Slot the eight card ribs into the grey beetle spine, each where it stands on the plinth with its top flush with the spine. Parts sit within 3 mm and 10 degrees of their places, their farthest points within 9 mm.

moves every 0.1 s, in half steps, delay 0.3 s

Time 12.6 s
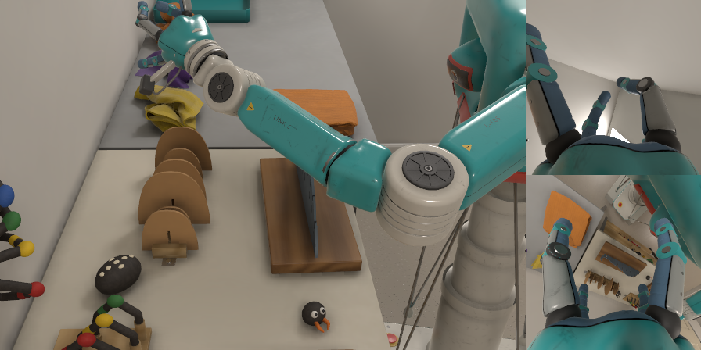C533 R570566537500600500482500402126t500427623i572500623m500572623r428500623e574536605 L452578476433477570430491430017t500515623i596500608m500485623r404500608e543602393

L493568530480490435500
L506566523478490439500
L512560515478490443500
L517558507478488448500
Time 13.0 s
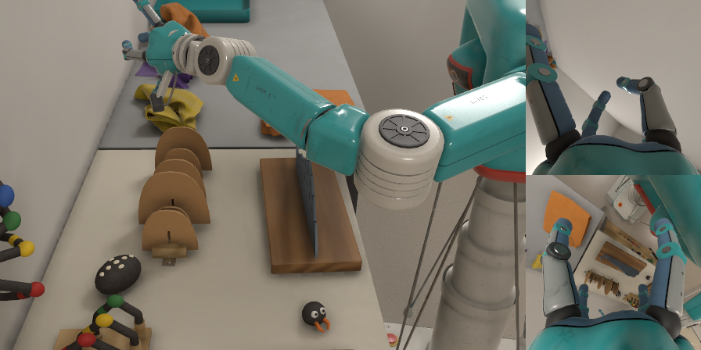C533 R570566537500600500482500402126t500427623i572500623m500572623r428500623e574536605 L446595484428522565437516424017t500515623i596500608m500485623r404500608e537594400

L519554499477486454500e482486534
L520550492477484458500e485494533
L519546485476482463500e485496533
L517540480476480467500e490500528
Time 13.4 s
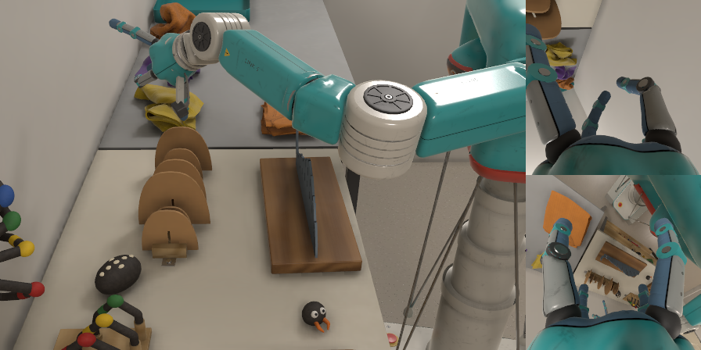C533 R570566537500600500482500402126t500427623i572500623m500572623r428500623e574536605 L449609486439559553452525416017t500515623i596500608m500485623r404500608e533589407

L516538477479478471500e490508528
L515530476479478475500e489506530
L515530476480478478500e490506528
L512524477482478482500e495510522
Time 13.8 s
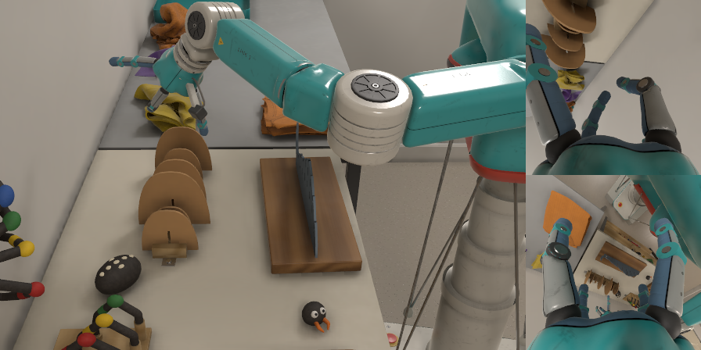C533 R570566537500600500482500402126t500427623i572500623m500572623r428500623e574536605 L453619482450580533471520407017t500515623i596500608m500485623r404500608e531589413

L512522477483478485500e495516522
L512518477486480488500e495514518
L512514481488484489500e496510516
L509510482489486490500e497506514
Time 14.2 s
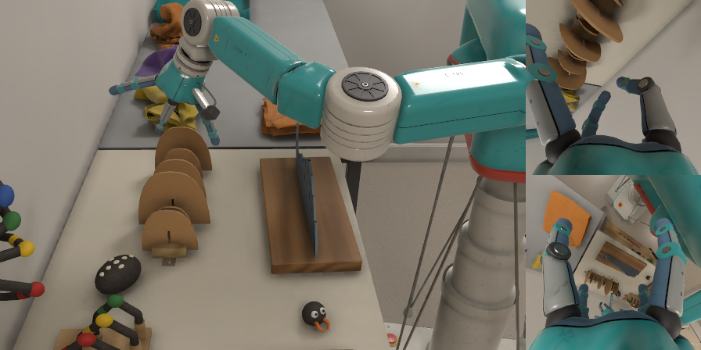C533 R570566537500600500482500402126t500427623i572500623m500572623r428500623e574536605 L456626476459590514489510401017t500515623i596500608m500485623r404500608e529591419

L509508487490488493500e498506512
L507506490494490495500e497504510
L505502494497494496500e500506504
L504500497498498499500e499502502
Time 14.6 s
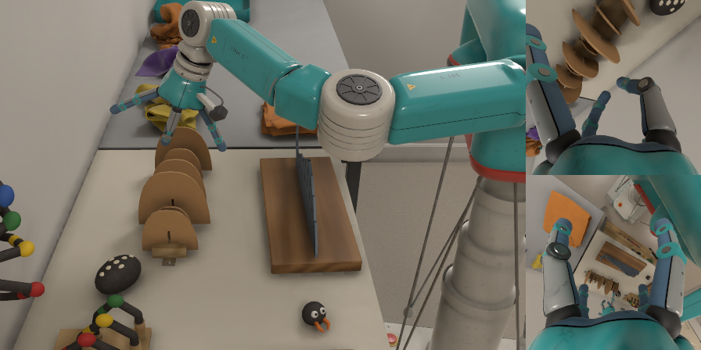C533 R570566537500600500482500402126t500427623i572500623m500572623r428500623e574536605 L458629472465594501501501400017t500515623i596500608m500485623r404500608e528593422

hold
L503496499
hold
hold
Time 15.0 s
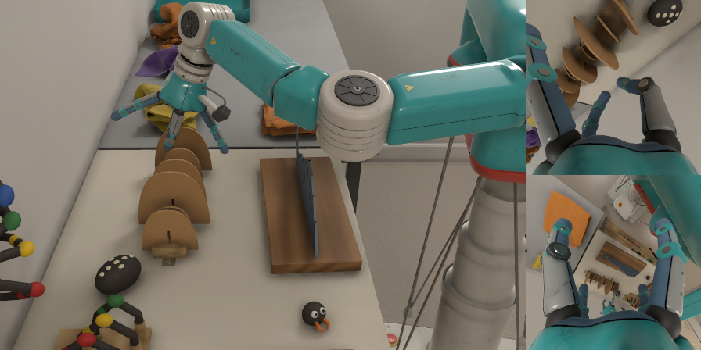C533 R570566537500600500482500402126t500427623i572500623m500572623r428500623e574536605 L458630471466594499503500400017t500515623i596500608m500485623r404500608e528593422

L500506500
L500518500
L503532499
L503542499500502500500
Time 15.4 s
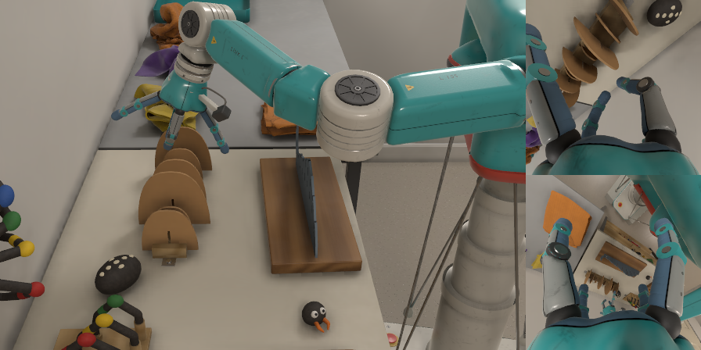C533 R570566537500600500482500402126t500427623i572500623m500572623r428500623e574536605 L458631471466594499503500400017t500515623i596500608m500485623r404500608e528593422

L500546500
L500546500
L502540501
L503534499
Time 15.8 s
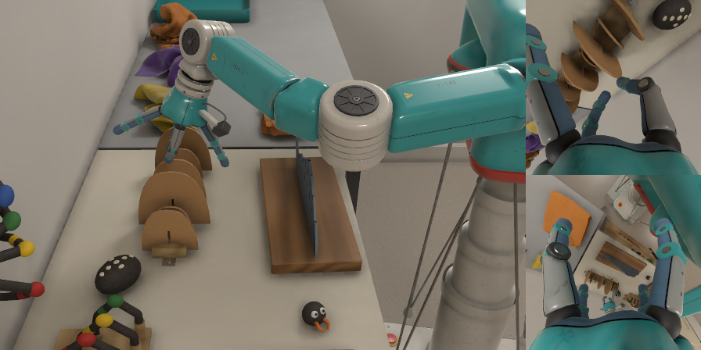C533 R570566537500600500482500402126t500427623i572500623m500572623r428500623e574536605 L458639471466594499502500400017t500515623i596500608m500485623r404500608e529598422

L501522498
L501510498
L502502501
hold
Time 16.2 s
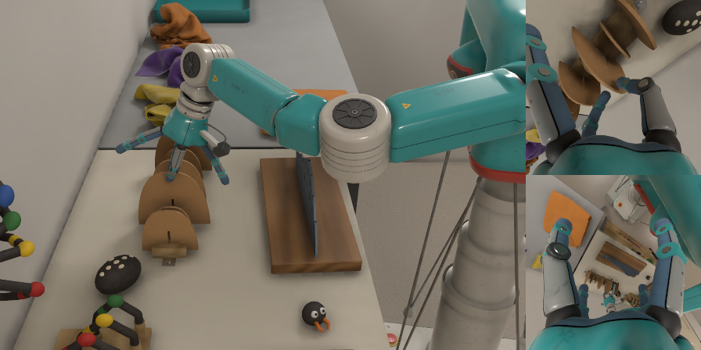C533 R570566537500600500482500402126t500427623i572500623m500572623r428500623e574536605 L458647471466594499502500400017t500515623i596500608m500485623r404500608e529602422

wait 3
Lt500495500m500504500
L500496500
Lt500495500m500505500
Lt500494500m500505500
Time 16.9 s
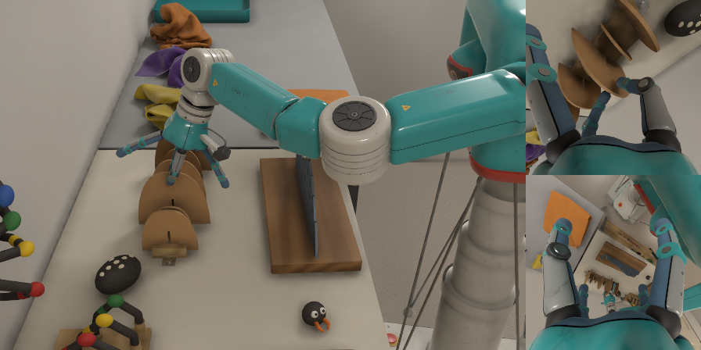C533 R570566537500600500482500402126t500427623i572500623m500572623r428500623e574536605 L458648471466594499502500400017t500515623i596500608m500485623r404500608e530602422

Lt500495500m500505500
L503496499t500495500m500505500
L503484499t500495500m500505500
L503470499t500495497m500507496
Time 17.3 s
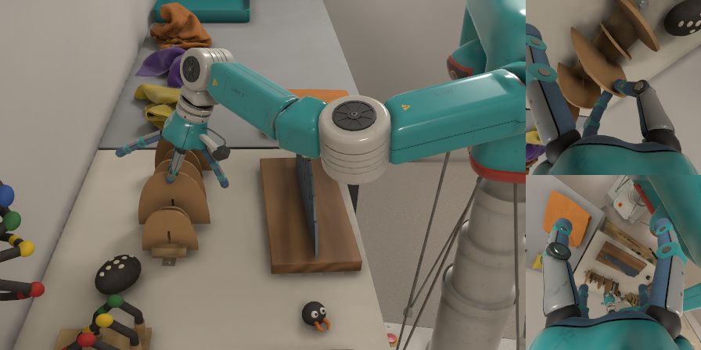C533 R570566537500600500482500402126t500427623i572500623m500572623r428500623e574536605 L458648471466594499502500400005t500509624i596500608m500490623r404500608e529602422

L509448500t500487491i496500503m500519487r504500503
L520434501t500481484i495500504m500528476r505500504
L544422503t500479483i495500504m500529475r505500504
L570422505500498500500t500479485i495500504m500529477r505500504
